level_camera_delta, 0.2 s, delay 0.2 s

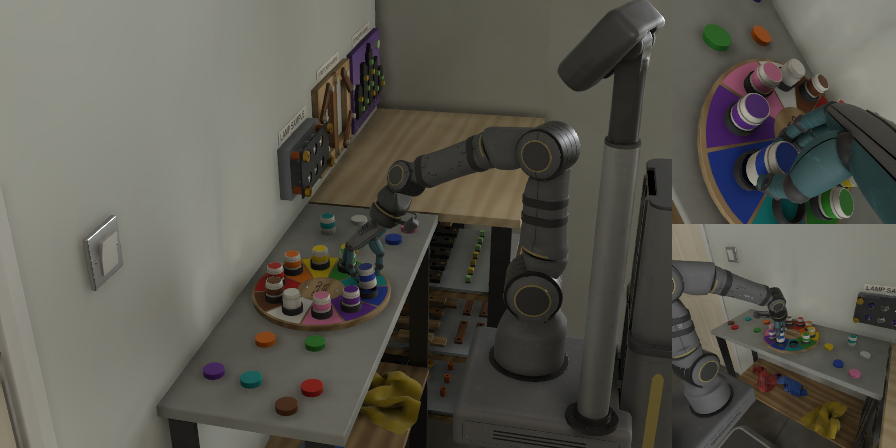R 31 889 1592, 10 99 1, -99 10 -7, 28, tips 13 18 105, 19 60 106, 3 59 105. Base. Camera 952, -2 44 90, 100 4 0

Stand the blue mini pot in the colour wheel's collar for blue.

R499506499499500502485t502523493i498484495m501492498 B500500500
